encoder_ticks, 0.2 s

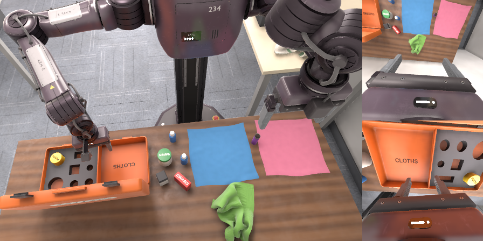R joints 90 84 -102 112 -79 -5 109, 377 -400 118, 0 0 -100, 15 -99 0, 61. L joints 148 -2 -146 63 -84 74 126, 537 117 493, 0 0 -100, 0 100 0, 110. Torso joints 764. Base. Camera 770 -135 939, -50 5 -86, 12 99 -2
3071,3000,887,3325,1153,1993,3293,61,3735,2026,389,2770,1087,2890,3486,110,764,0,0,2048

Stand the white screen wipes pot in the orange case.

3096,2940,855,3362,1159,1988,3366,63,3734,2028,391,2771,1086,2887,3487,110,765,0,0,2048
